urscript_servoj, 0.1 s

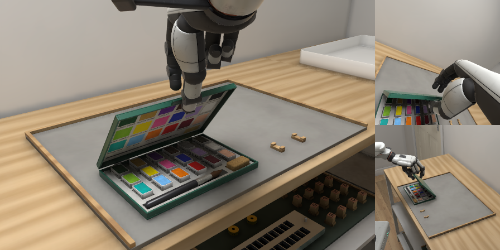R joints -75 -14 125 -83 78 79, 362 360 155, 33 1 -95, 95 -1 33, 35, tips 21 38 177, 33 95 178, 9 95 178, -14 57 94, -30 55 85. Torso joints 324. Base. Camera -175 458 339, 90 -17 -41, -19 -98 -1
servoj([-1.3036, -0.2489, 2.1802, -1.4491, 1.3650, 1.3741])
rq_move(190)
set_thumb([0.021, 0.038, 0.177])
set_index([0.033, 0.095, 0.178])
set_middle([0.009, 0.095, 0.178])
set_ring([-0.014, 0.057, 0.094])
set_little([-0.030, 0.055, 0.085])
set_torso([0.324])
set_base([0.000, 0.000, 0.0000])

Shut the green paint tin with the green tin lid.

servoj([-1.3888, -0.1895, 2.2057, -1.5251, 1.5560, 1.4783])
rq_move(180)
set_thumb([0.021, 0.035, 0.177])
set_index([0.033, 0.098, 0.178])
set_middle([0.009, 0.099, 0.178])
set_ring([-0.014, 0.058, 0.093])
